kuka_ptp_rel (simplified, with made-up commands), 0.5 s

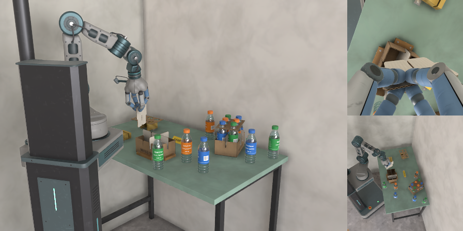R joints -45 104 -7 134 -15 44 0, 382 -90 223, 23 -1 -97, 66 -74 16, 2, tips 0 -11 156, 12 0 156, 0 10 156, -11 0 156. Torso joints 578. Base. Camera -1210 -688 696, 92 25 -29, 26 -97 -1

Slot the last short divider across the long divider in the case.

PTP_REL {A1 -2.03, A2 4.83, A3 2.47, A4 1.69, A5 3.70, A6 -9.76, A7 16.97}
GRIP(0.0)
SET_torso({t1 2.0})
